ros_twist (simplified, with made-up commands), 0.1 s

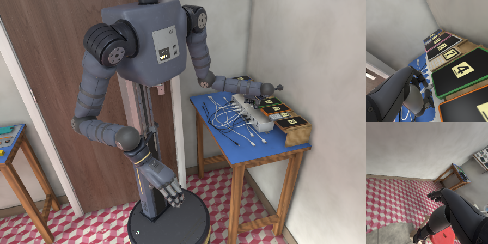R 340 -301 209, 0 0 -100, 99 17 0, 96, tips 15 -12 123, 21 106 124, 4 106 125, -13 107 122, -28 104 102. L 253 537 104, -13 14 -98, 85 -50 -18, 0, tips 18 -36 106, 19 -57 109, 6 -45 62, -10 -43 56, -22 -42 51. Base. Camera 752 -673 830, -55 64 -54, 78 62 -5

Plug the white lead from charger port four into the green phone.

right_twist: {linear: {x: 0.000, y: 0.000, z: 0.000}, angular: {x: 0.00, y: 0.00, z: 0.00}}
right_gripper: {position: 0.096}
right_thumb: {thumb_x: 0.000, thumb_y: 0.000, thumb_z: 0.000}
right_index: {index_x: 0.000, index_y: 0.000, index_z: 0.000}
right_middle: {middle_x: 0.000, middle_y: 0.000, middle_z: 0.000}
right_ring: {ring_x: 0.000, ring_y: 0.000, ring_z: 0.000}
right_little: {little_x: 0.000, little_y: 0.000, little_z: 0.000}
left_twist: {linear: {x: 0.016, y: 0.011, z: 0.001}, angular: {x: 0.00, y: 0.00, z: 0.00}}
left_gripper: {position: 0.000}
left_thumb: {thumb_x: 0.000, thumb_y: 0.000, thumb_z: 0.000}
left_index: {index_x: 0.000, index_y: 0.000, index_z: 0.000}
left_middle: {middle_x: 0.000, middle_y: 0.000, middle_z: 0.000}
left_ring: {ring_x: 0.000, ring_y: 0.000, ring_z: 0.000}
left_little: {little_x: 0.000, little_y: 0.000, little_z: 0.000}
cmd_vel: {linear: {x: 0.000, y: 0.000}, angular: {z: 0.00}}
